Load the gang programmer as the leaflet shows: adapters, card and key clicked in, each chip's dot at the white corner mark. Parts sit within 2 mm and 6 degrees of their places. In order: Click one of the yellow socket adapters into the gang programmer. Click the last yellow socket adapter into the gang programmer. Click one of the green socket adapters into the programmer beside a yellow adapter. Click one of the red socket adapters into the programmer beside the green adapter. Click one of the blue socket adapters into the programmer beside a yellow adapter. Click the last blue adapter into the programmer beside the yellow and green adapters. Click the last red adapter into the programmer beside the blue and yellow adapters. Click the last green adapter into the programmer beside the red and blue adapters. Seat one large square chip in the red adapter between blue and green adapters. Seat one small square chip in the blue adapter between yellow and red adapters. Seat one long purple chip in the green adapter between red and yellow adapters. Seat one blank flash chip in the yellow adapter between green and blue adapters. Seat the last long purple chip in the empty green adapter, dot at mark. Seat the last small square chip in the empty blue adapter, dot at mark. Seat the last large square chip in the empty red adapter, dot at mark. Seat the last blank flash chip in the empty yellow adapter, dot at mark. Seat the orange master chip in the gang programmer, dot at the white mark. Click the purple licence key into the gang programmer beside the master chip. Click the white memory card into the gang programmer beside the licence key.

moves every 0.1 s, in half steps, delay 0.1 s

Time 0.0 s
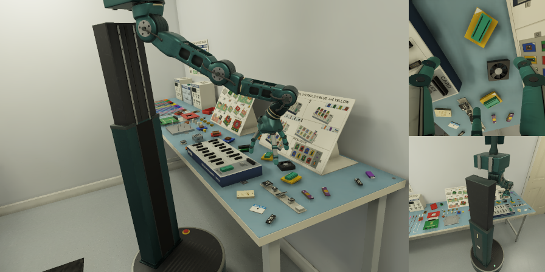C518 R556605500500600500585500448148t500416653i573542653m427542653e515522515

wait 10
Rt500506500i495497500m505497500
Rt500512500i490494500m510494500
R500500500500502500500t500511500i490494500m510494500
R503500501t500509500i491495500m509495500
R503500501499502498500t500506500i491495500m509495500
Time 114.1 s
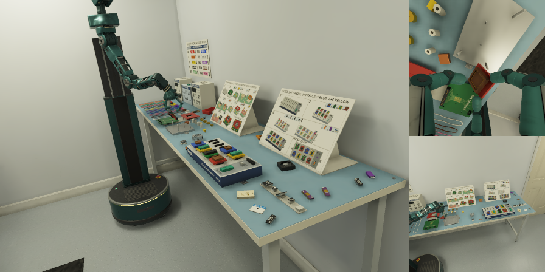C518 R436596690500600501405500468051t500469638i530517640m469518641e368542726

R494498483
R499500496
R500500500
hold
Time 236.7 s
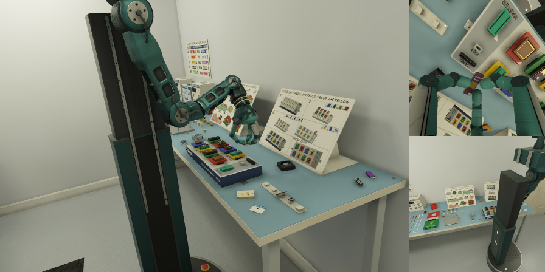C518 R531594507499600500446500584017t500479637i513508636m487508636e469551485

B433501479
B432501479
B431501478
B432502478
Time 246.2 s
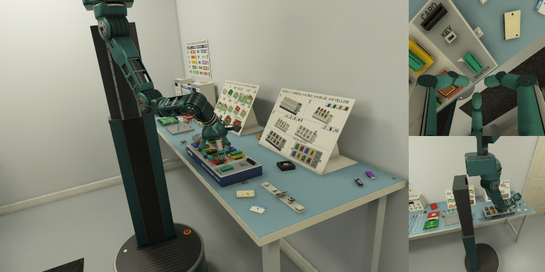C518 R502601487502600492425496434031t500476637i520512636m480512637e439544525

R494498500509512501500
R498498501
hold
hold
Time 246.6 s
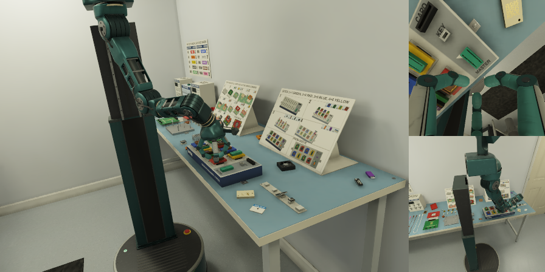C518 R500601487500600500418500443031t500476637i520512636m480512637e438544523

hold
B503500501
B510500504
B520500509
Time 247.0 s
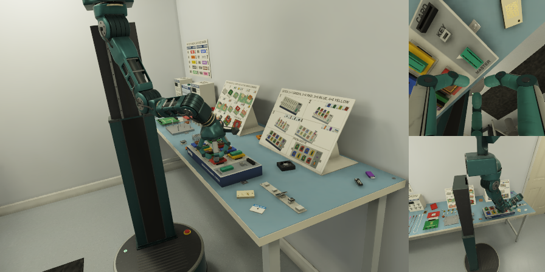C518 R500601487500600500418500443031t500476637i520512636m480512637e438544523

B530500514
B540501517
B548501520
B554501522
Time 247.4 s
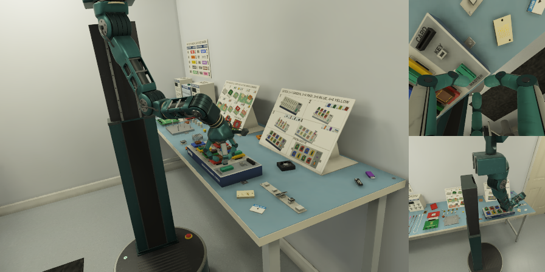C518 R509601478500600500421500439031t500476637i520512636m480512637e444544513

B559501525
B564502527
B566502528
B566502527
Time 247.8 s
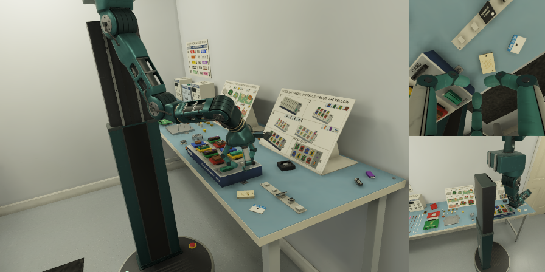C518 R525601461500600500426500433031t500476637i520512636m480512637e457544492

R502502499 B564502526
B562501525
B557501522
B551501522
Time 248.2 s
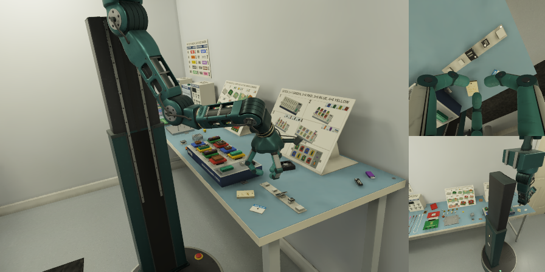C518 R543601444500600500431500428031t500476637i520512636m480512637e474544470

B543501519
B534501514
B525501510
B515500505
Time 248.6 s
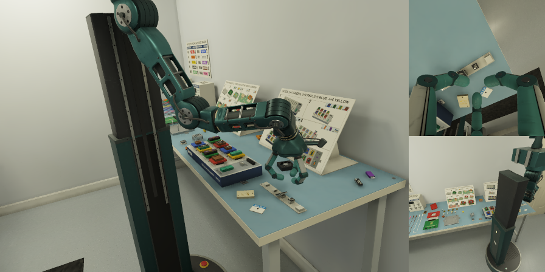C518 R556601435500600500435500424031t500476637i520512636m480512637e486544455

hold
hold
hold
R498498501
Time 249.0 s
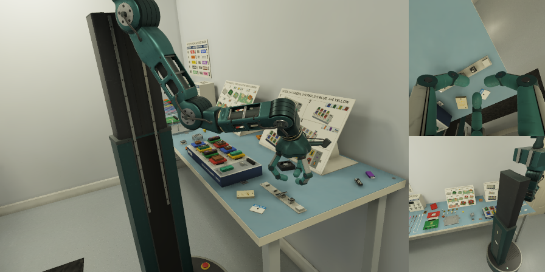C518 R557601434500600500435500424031t500476637i520512636m480512637e488544453

hold
hold
hold
hold
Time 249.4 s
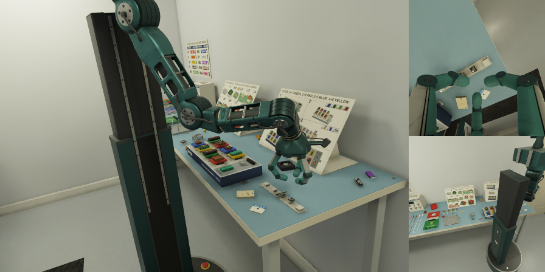C518 R557601434500600500436500424031t500476637i520512636m480512637e488544453

hold
hold
R500502500
R501506502
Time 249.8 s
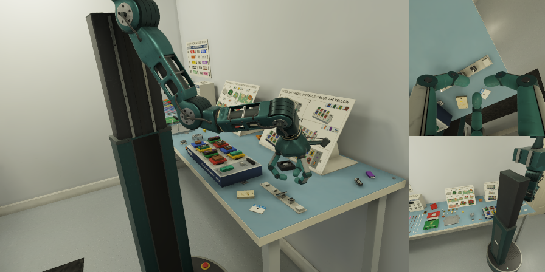C518 R557601434500600500436500424031t500476637i520512636m480512637e488544453

R501514504
R501528508
R501542510500498500500
R501554508
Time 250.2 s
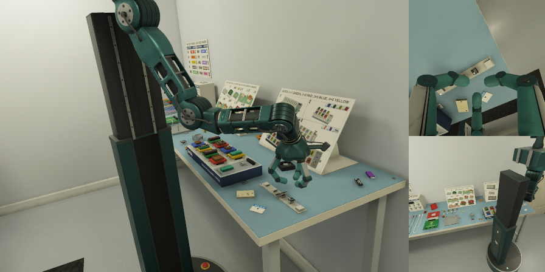C518 R557606435500600500436500423031t500476637i520512636m480512637e488544453

R499554504
R498542501
R498528501
hold
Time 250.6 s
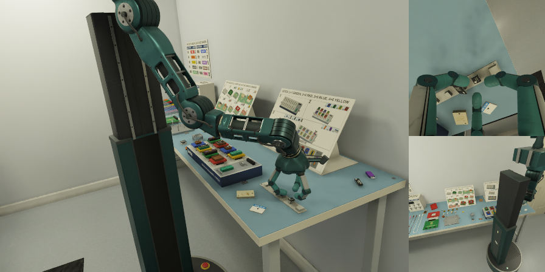C518 R557616436500600500436500423031t500476637i520512636m480512637e489544453

hold
R500500500
hold
hold
hold
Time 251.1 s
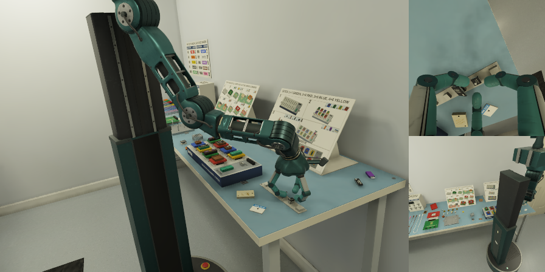C518 R557617436500600500436500423031t500476637i520512636m480512637e490544453

R500508500
R500516500
R500518500
R500516500
R500510500
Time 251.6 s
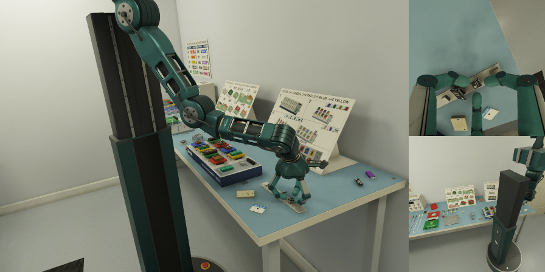C518 R557620436500600500436500423031t500476637i520512636m480512637e490543452

hold
hold
Rt500503500i498499500m503499500
Rt500505500i493496500m504497500
Rt500505500i496498500
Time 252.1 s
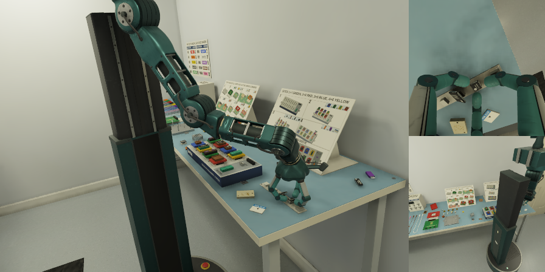C518 R557621436500600500436500423028t500478637i520511636m481511637e491543452

Rt500504500i496498500m505497500
Rt500504500i496498500m505497500
Rt500504500
Rt500500499i499499499m502499499
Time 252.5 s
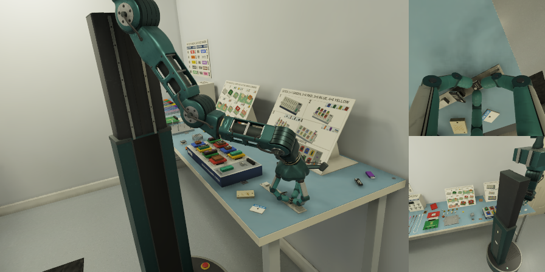C518 R557621436500600500436500423018t500482637i514508636m485509637e491543452

Rt500501497i499500498m503498497
hold
Rt500501499m502499498
hold
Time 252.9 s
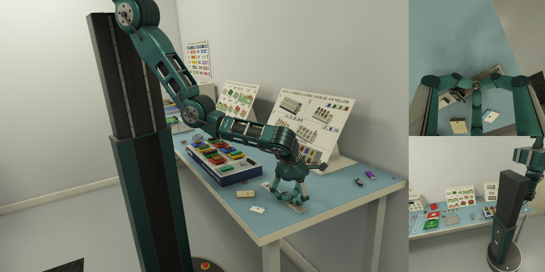C518 R557621436500600500436500423017t500482636i513508635m486508636e491543452

hold
R499490498
R500478500497500499500
R504466505492490496500t500502499i499499500
